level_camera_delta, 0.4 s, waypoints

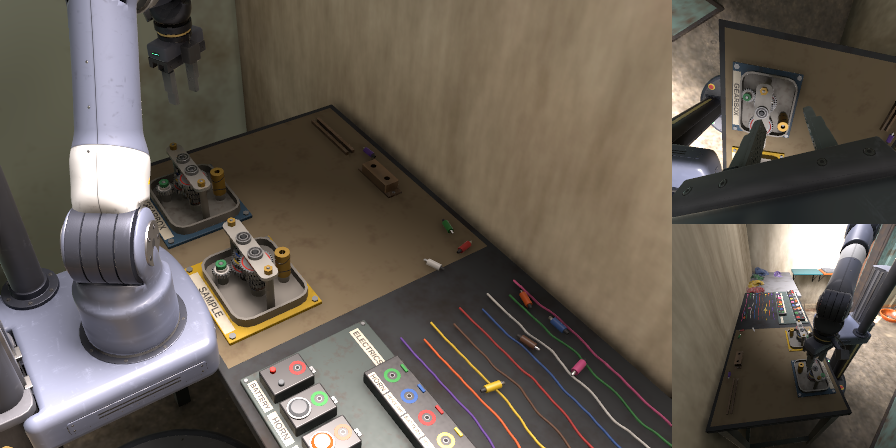R -296 712 1193, 0 100 0, 51 0 86, 50. Base. Camera 939, 1 67 75, 100 -1 0

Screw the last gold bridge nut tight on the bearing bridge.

done
